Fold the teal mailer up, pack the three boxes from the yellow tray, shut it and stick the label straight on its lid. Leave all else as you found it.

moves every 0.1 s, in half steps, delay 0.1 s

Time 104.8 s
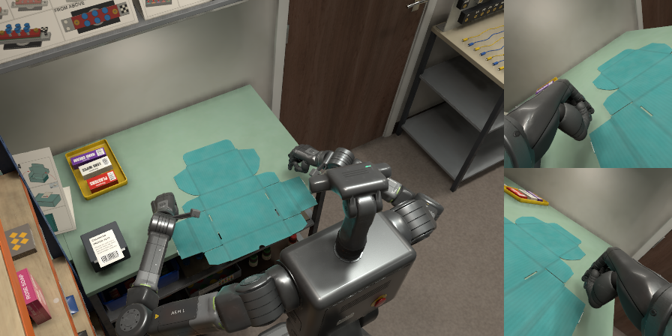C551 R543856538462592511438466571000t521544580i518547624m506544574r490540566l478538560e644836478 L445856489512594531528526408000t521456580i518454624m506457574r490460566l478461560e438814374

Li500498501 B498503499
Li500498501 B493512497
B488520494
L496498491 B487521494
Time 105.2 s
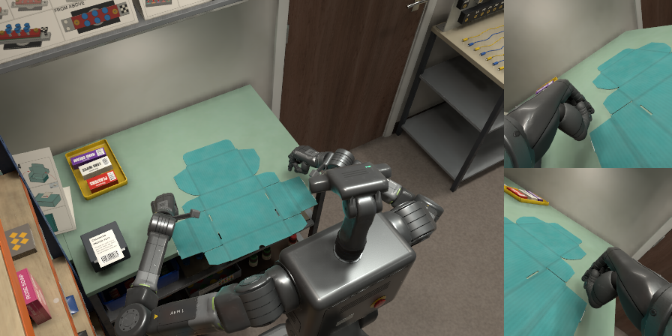C551 R542856534462592511439466572000t521544580i518547624m506544574r490540566l478538560e642836473 L444856487513595530527526407000t521456580i518453624m506457574r490460566l478461560e435814370

B492512497
hold
hold
hold
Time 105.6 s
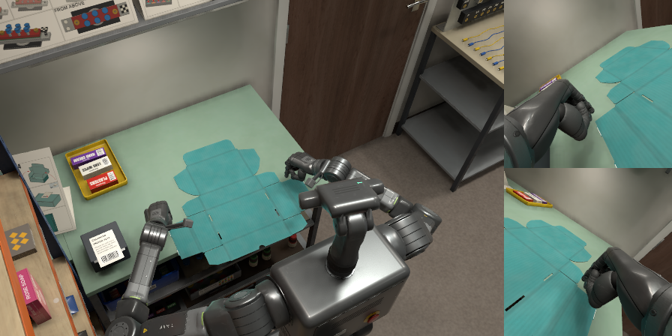C551 R540856530463592512439466572000t521544580i518547624m506544574r490540566l478538560e641836469 L442855483513594531527526407000t521456580i518452625m506457574r490460566l478461560e433814368

hold
hold
hold
hold
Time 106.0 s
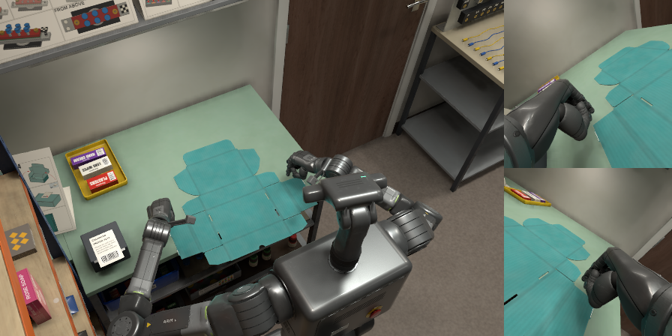C551 R541856530463592512439466572000t521544580i518547624m506544574r490540566l478538560e641836470 L442856483513594530527526407000t521456580i518452625m506457574r490460566l478461560e433814368

hold
hold
hold
Rt499500507i499508502m500500503
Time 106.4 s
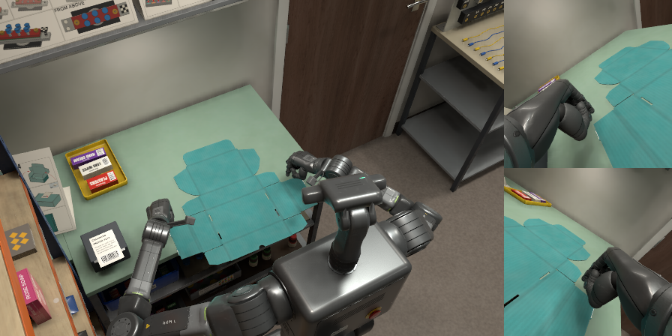C551 R541856530463592512439466572000t521544580i518547624m506544574r490540566l478538560e641836470 L442856483513594530527526407000t521456580i518452625m506457574r490460566l478461560e433814368

Rt498493527i499526505m499503520r500499511l501499504
Rt495470542i501543503m498525542r499510538l501499522
Rt495452536i503549498m498549545r498538553l497522545
Rt496450518i504534496m499558531r498565543l493556541
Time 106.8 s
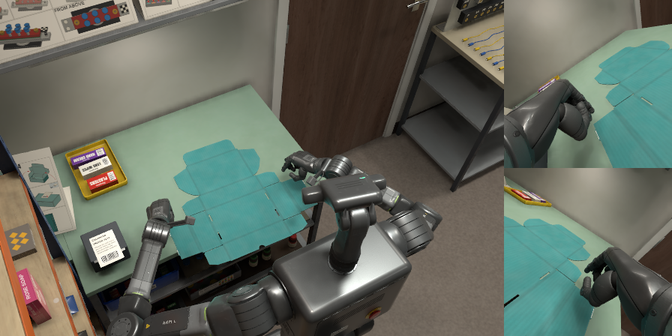C551 R541856530463592512439466572060t516511624i519595627m504575621r489558613l476544595e641836470 L442856483513594530527526407000t521456580i518452625m506457574r490460566l478461560e433814368

Rt498470503i503518496m500537510r499558519l493565520
Rt499486498i502506498m500519500r499529502l497544500
Rm500507499r500512498l500519493
Rt500497499l501506497
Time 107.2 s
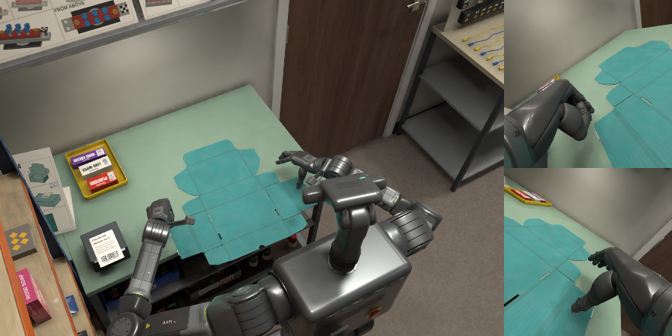C551 R541856530463592512439466572096t515489623i521604625m504604625r488603622l471601604e641836470 L442856483513594530527526407000t521456580i518452625m506457574r490460566l478461560e433814368

hold
hold
hold
R507494507487508506500t500510501i500496500m500495500r500495500l500496502 L526500493502504503500
R514492517476518511500t500515501i500491500m500489500r500489500l500491505 L553500487505506508500
